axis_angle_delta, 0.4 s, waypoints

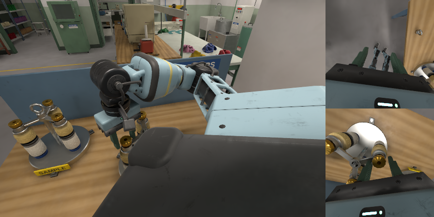R 353 -302 224, 1 0 -100, 35 94 0, 46. L 398 253 316, 0 1 -100, 31 -95 -1, 64. Base. Head -66 38. Camera 123 -79 578, 32 -72 -61, -91 -41 0

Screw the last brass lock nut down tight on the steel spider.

right position: 0.0 0.0 0.0; rotation: 0.00 0.00 -1.00 13.7; gripper: 2.5
left position: 0.0 0.0 0.0
